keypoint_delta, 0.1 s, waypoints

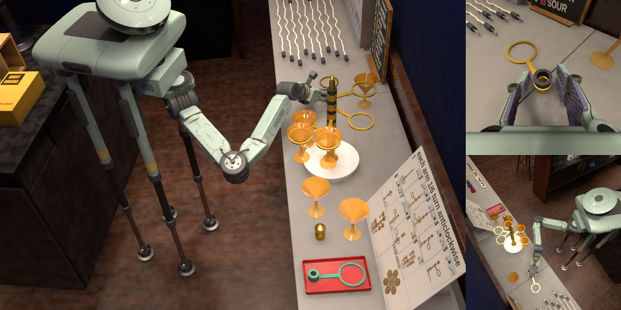R 210 1316 1637, 61 56 56, 68 0 -74, 47. Base. Camera 2209, -9 70 71, 99 12 0

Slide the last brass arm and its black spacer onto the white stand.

R500503502529499469474499527 B500500500
